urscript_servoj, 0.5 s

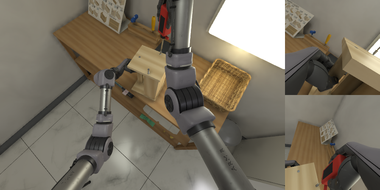R joints 70 -17 72 1 -106 0, 675 -81 1232, -3 10 -99, 96 28 0, 35, tips 5 20 123, 22 68 125, 5 73 125, -13 76 122, -35 82 110. L joints 29 -8 79 47 -59 20, 659 19 955, 3 -91 -41, -100 -3 -1, 10, tips 15 -34 124, 21 -58 125, 5 -61 125, -12 -64 122, -30 -55 110. Torso joints 463. Base. Head 0 66. Camera 220 0 1553, 41 0 -91, 0 -100 0
servoj([1.2275, -0.2987, 1.2566, 0.0100, -1.8556, 0.0042]) # right
rq_move(162) # right
set_thumb([0.005, 0.020, 0.123]) # right
set_index([0.022, 0.068, 0.125]) # right
set_middle([0.005, 0.073, 0.125]) # right
set_ring([-0.013, 0.076, 0.122]) # right
set_little([-0.035, 0.082, 0.110]) # right
servoj([0.5002, -0.1387, 1.3851, 0.8153, -1.0353, 0.3517]) # left
rq_move(227) # left
set_thumb([0.015, -0.034, 0.124]) # left
set_index([0.021, -0.058, 0.125]) # left
set_middle([0.005, -0.061, 0.125]) # left
set_ring([-0.012, -0.064, 0.122]) # left
set_little([-0.030, -0.055, 0.110]) # left
set_torso([0.463])
set_base([0.000, 0.000, 0.0000])
set_head([-0.0001, 1.1499])

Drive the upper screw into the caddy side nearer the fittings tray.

servoj([1.2068, -0.3046, 1.2702, -0.0095, -1.8480, 0.0110]) # right
rq_move(203) # right
set_thumb([0.024, 0.069, 0.102]) # right
set_index([0.020, 0.045, 0.116]) # right
set_middle([0.005, 0.055, 0.119]) # right
set_ring([-0.012, 0.069, 0.121]) # right
set_little([-0.036, 0.082, 0.110]) # right
servoj([0.4942, -0.1437, 1.3927, 0.8003, -1.0315, 0.3665]) # left
rq_move(255) # left
set_thumb([0.024, -0.076, 0.100]) # left
set_index([0.019, -0.036, 0.114]) # left
set_middle([0.005, -0.040, 0.112]) # left
set_ring([-0.011, -0.056, 0.119]) # left
